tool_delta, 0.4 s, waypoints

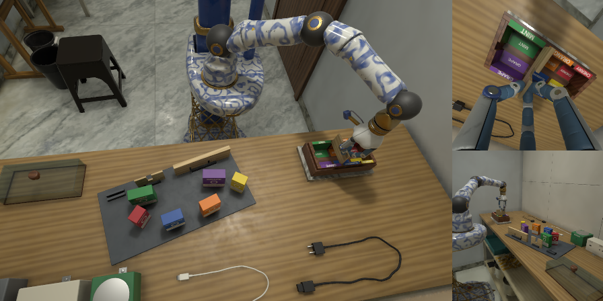R 471 700 414, -6 100 3, 98 6 16, 3, tips 0 -13 147, 7 4 145, -5 4 146. Base. Camera 1610, 5 87 50, 100 -6 0

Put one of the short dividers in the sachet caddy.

R499500509500499500497t500509496i492495495m509492494 B500500500
